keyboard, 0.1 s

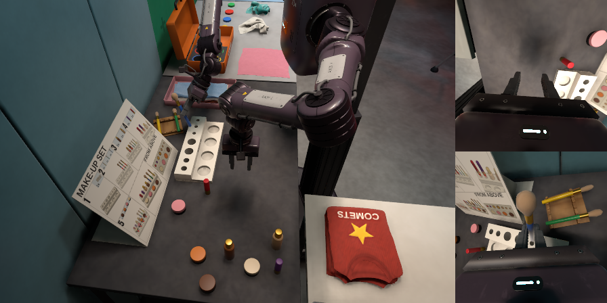R -200 826 965, -55 75 -36, -17 32 93, 12. L 19 802 662, 0 100 0, -99 0 12, 44. Base. Camera 963, -2 74 67, 100 3 0

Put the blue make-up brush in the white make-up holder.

R> d4 r1 s3 i1 q2 j3 x3
